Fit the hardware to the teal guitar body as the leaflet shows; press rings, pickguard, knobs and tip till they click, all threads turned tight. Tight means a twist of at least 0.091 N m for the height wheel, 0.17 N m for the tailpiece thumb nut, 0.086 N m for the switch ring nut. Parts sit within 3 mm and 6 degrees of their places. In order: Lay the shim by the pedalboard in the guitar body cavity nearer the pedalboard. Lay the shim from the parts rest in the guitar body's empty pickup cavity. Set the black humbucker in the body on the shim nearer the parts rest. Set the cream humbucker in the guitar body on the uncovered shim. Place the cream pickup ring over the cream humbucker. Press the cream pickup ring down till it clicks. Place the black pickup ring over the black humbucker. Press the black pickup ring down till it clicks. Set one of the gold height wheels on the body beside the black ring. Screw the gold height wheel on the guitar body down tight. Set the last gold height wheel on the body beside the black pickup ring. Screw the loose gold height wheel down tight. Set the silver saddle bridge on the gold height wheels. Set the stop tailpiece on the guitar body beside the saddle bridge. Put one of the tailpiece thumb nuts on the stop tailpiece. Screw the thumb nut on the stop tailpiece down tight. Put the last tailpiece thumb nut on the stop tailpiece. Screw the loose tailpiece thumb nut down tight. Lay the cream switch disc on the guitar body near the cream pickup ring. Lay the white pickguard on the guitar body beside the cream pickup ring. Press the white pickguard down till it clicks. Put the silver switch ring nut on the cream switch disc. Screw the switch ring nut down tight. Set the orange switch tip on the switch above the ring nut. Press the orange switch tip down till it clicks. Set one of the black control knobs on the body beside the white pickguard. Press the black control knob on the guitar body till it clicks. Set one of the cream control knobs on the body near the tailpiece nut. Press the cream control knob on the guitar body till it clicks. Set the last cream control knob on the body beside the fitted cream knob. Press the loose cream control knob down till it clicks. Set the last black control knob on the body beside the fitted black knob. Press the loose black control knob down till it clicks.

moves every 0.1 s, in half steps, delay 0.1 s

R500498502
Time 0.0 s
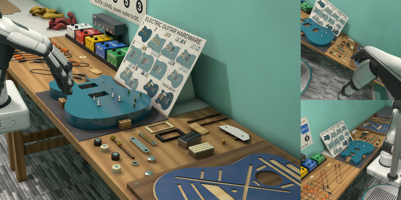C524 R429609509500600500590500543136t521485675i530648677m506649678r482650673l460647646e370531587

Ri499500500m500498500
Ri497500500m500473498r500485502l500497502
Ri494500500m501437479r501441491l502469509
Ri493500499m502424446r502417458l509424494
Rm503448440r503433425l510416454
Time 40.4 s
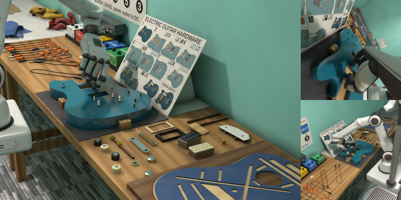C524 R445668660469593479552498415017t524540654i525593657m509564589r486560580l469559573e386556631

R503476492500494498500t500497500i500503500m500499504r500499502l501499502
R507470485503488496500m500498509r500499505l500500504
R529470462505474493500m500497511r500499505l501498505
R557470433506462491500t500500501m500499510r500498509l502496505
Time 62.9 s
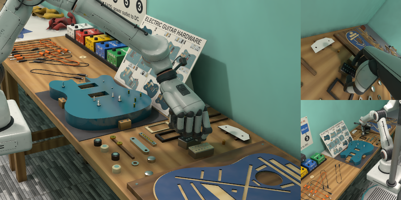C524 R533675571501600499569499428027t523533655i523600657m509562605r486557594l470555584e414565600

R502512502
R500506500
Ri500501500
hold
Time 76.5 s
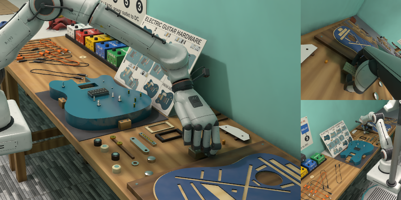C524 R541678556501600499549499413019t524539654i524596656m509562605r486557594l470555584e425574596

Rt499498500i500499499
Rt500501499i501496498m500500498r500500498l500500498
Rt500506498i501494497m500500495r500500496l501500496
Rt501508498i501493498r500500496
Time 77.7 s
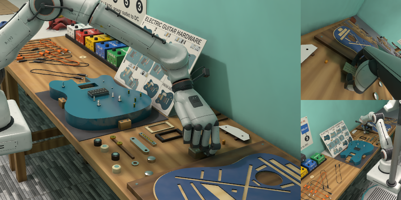C524 R541678556501600499549499413017t524540654i524594656m509562592r486558582l470558574e425574596

Rm500502498r499502498l500501499
hold
hold
R498490502r500502499
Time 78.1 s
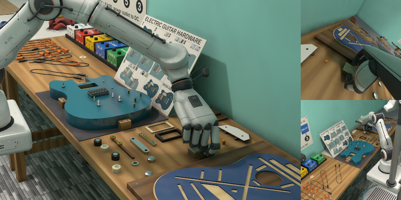C524 R541678556501600499549499413018t524540654i524593656m509564589r486560580l469559573e425574596

R498482502
R498472500
R498470500
R495464503
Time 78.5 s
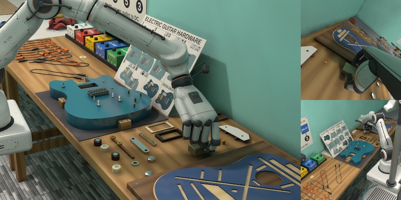C524 R541673556501600499549499413018t524540654i524593656m509564589r486561580l469559572e424573596

R488458512
R465446536
R440444563
R423452580
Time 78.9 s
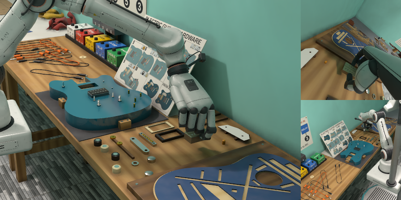C524 R534663564502600499549498413018t524540654i524593656m509564589r486561580l469559572e415566600

R415468589
R410478594500498502500
R408484595
R408488593
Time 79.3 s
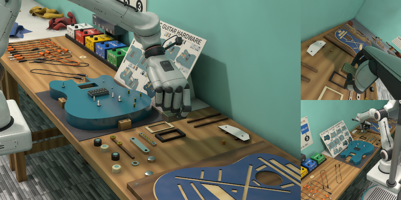C524 R515658583502600498550497413018t524540654i524593656m509564589r486561580l469559572e398556606

R410492594
R410494594
R408496595
R408498593503498505500
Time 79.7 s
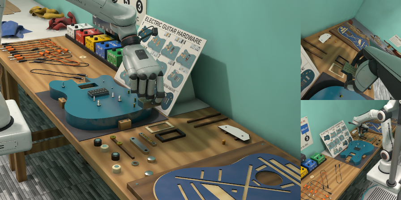C524 R496657603503600497550496413018t524540654i524593656m509564589r486561580l469559572e382551609

R408498593
R408500593
R410500594
R410502594
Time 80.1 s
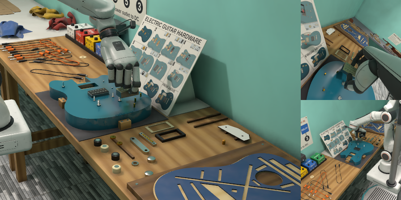C524 R477656622502600498550497414018t524540654i524593656m509564589r486561580l469559572e371550608

R410504594502498502500
R408506595
R410508594503498505500
R415512589t502509497i501492498
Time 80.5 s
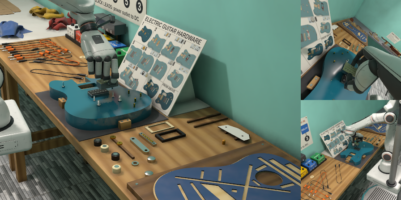C524 R458658642503600497551496414018t524540654i524593656m509564589r486561580l469559572e367549607

R423514580
R433520567
R451522550
R470524531
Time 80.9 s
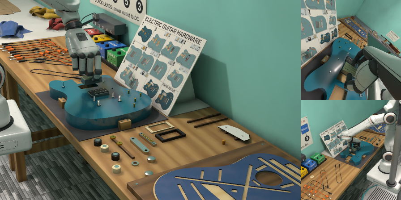C524 R444662657502600498551497414018t525540654i524593657m509564589r486561580l469559572e368550611

R487518514
R495510503
hold
R500500498
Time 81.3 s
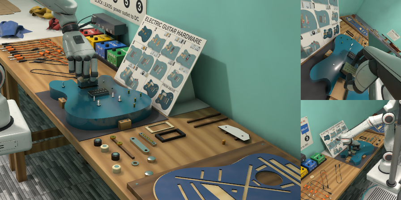C524 R442664659501600498551498414018t525540654i524593657m509564589r486561580l469559572e369550612

hold
R500498498500498498500
R500500498494498491500
R502502498489498482500
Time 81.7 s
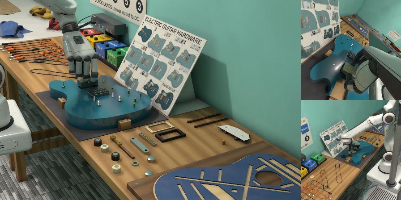C524 R442664658504600497552495415018t525540654i524593657m509564589r486561580l469559572e369550612

R500506500492498486500
R500504500
R498502498
R496500499502500502500
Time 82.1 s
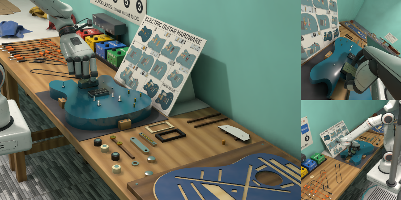C524 R443666659510599493552489416018t525540654i524593657m509564589r486561580l469559572e369550614

R498502498505500507500
R503504496506500511500
R505504497506500511500
R502502498505500509500
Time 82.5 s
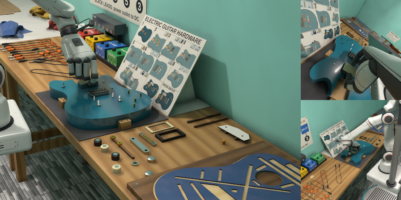C524 R442667658503600497553496415018t525540654i524594657m509564589r486561580l469559572e370550613

R502502498
R500500498
hold
hold
hold
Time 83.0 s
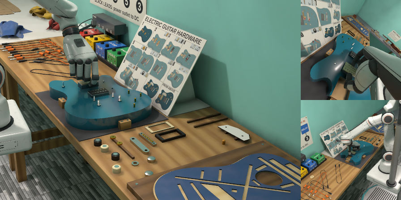C524 R443667659501600498553497415018t525540654i524594657m509564589r486561580l469559572e370550613

hold
R501500496
hold
hold
R500498498
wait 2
R500502498
R500504498
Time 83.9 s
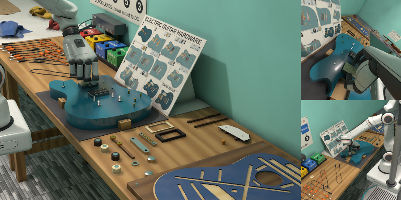C524 R443667658501600498553497415018t525540654i524594657m509564589r486561580l469559572e370550613

R500506498t500508497
R500504498
R500506498
R500508498
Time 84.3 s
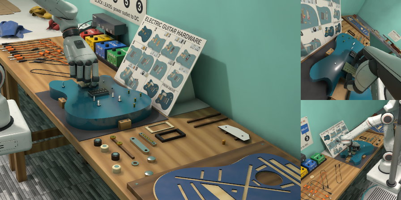C524 R443669658501600498553497415018t525540654i524593657m509564589r486561580l469559572e370550614

R500498498
hold
hold
hold
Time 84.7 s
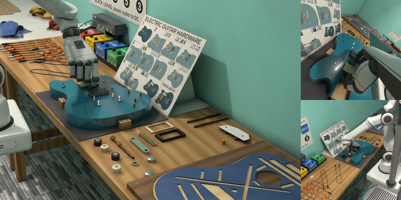C524 R443669658501600498553497415018t525539654i524593657m509564589r486561580l469559572e370550614

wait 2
Rt500508497i501493497
Rt500503499i501497499
Rt500499500i500501500
Rt500499500
Rt500498500i500502500
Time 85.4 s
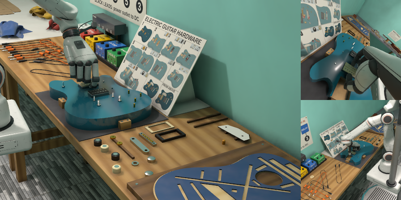C524 R443669658501600498553497415020t525538655i524594657m509564589r486561580l469559572e370550614

Rt500498500i500502500
Rt499496500i499504500
Rt499498500
Rt500499500
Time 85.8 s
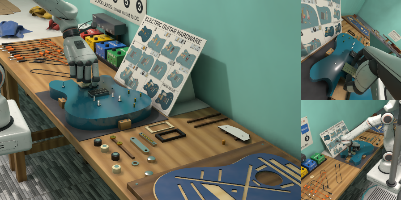C524 R443669658501600498553497415025t524534655i524598657m509564589r486561580l469559572e370550614

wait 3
R500494498
R500486498
R500480498m500498505r500499502l500499502
R498476498t499499500i500501500m500499508r500500505l500499505
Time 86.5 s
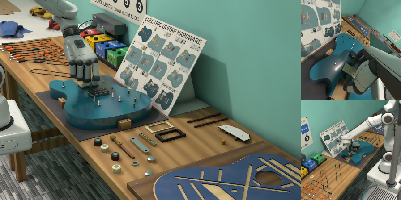C524 R443667658501600498553497415025t524535655i523599657m509564589r486561580l469559573e369550613

R498468498m500500508r500498506l500498504
R500456498m500500509r500495506l501498507
R507428493m500499507r500496506l501498506
R515402486m500499506r500498505l500501504
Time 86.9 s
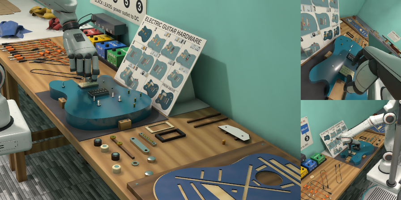C524 R443659658501600498553497415026t524534655i523599657m509563601r486557587l469556580e366549608

R529392473l501500503
R546396459r500500503
R563416442r500501502
R580434429r500501502l500499501
